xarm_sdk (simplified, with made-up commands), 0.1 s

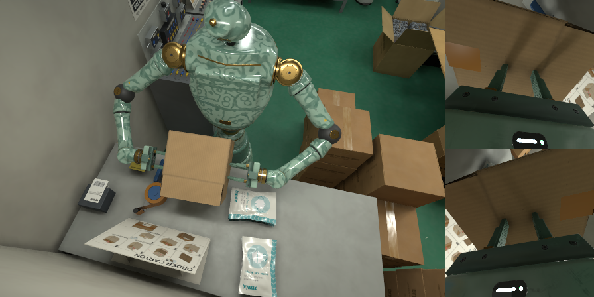R 419 -204 209, -4 100 0, -88 -4 48, 50. L 402 87 210, 5 -100 0, 88 5 -47, 49. Base. Camera 801 159 1148, -47 -13 -87, -23 97 -2
right.set_servo_cartesian([419.1, -204.0, 208.8, 89.4, 61.2, -178.2])
right.set_gripper_position(386)
left.set_servo_cartesian([402.0, 86.6, 209.5, -90.1, 61.8, -177.1])
left.set_gripper_position(381)
base.move(0.0, 0.0, 0.0)

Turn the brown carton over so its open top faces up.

right.set_servo_cartesian([417.9, -194.9, 213.1, 91.2, 73.9, -176.5])
left.set_servo_cartesian([401.0, 77.5, 215.7, -87.5, 74.5, -174.7])
left.set_gripper_position(383)
base.move(0.1, -0.1, 0.0)
